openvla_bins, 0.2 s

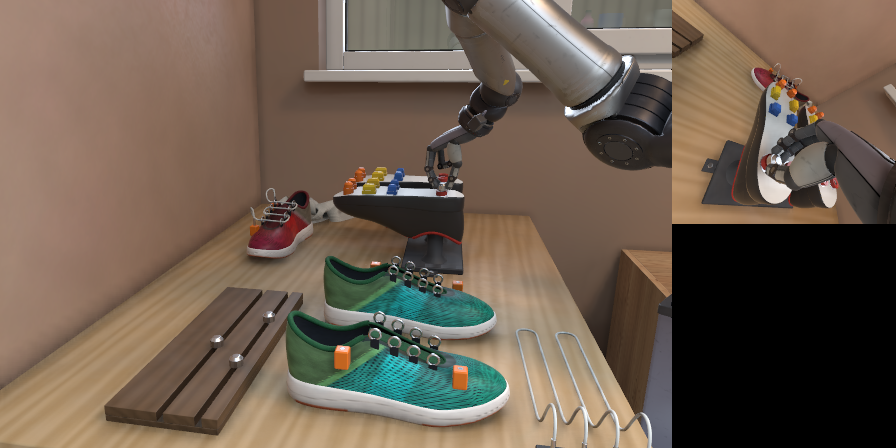R 202 -78 1055, 1 96 26, -78 -16 60, 11, tips 13 27 104, 20 51 105, 5 51 105, -9 34 50. Base. Camera 382, 0 -96 -27

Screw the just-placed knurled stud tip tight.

129 128 128 128 203 148 0 128 128 128 128 128 128 128 128 128 128 129 127 128 128 128
